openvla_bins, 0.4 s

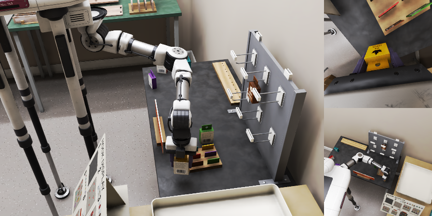R 75 215 1277, 4 79 61, 99 5 -13, 56. Base. Camera 1769, -5 -78 -62

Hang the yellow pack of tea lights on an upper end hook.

133 134 118 125 83 94 120 128 128 128
